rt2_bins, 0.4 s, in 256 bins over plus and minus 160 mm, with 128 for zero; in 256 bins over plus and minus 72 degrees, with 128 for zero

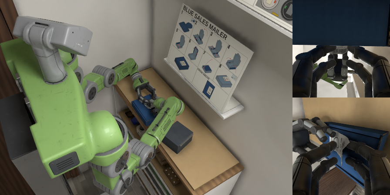R 500 202 945, 1 71 -71, 5 -71 -71, 16, tips 19 -15 147, 18 17 147, -18 15 147, -18 -16 147. L 507 256 942, -2 -94 -33, 100 -2 0, 20, tips 18 18 147, 18 -17 147, -18 -18 147, -18 18 147. Base. Camera -32 -619 2050, 35 59 -73, 86 -51 0

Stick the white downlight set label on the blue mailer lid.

0 128 128 128 128 128 128 222 128 128 128 128 128 128 128 128 128 128 128 128 128 128 128 128 128 128 200 128 128 128 128 128 128 128 128 128 128 128 128 128 128 128
